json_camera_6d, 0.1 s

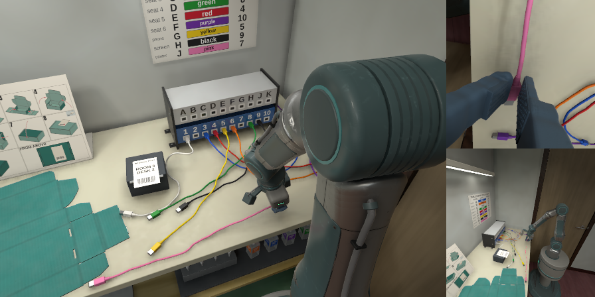R 152 153 840, 23 53 82, -29 -77 58, 12. Base. Camera 724, -2 -75 -67
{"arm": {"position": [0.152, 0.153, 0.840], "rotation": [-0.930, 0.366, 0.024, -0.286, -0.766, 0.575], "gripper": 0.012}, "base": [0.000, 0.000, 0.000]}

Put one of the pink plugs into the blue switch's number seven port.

{"arm": {"position": [0.152, 0.146, 0.835], "rotation": [-0.930, 0.366, 0.024, -0.286, -0.766, 0.576], "gripper": 0.000}, "base": [0.000, 0.000, 0.000]}
